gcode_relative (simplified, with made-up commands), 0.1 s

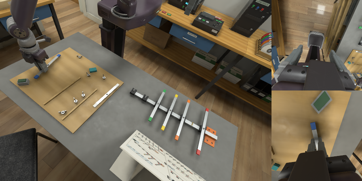R -126 -622 27, 1 -1 -100, -96 -29 0, 13. L 348 25 322, 0 0 -100, 0 -100 0, 94. Base. Camera 479 -797 593, -20 54 -81, 82 55 16

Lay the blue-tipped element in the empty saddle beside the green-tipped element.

T1 G91 G1 X9.5 Y2.6 Z13.0 A0.0 B0.0 C0.0 S0.0
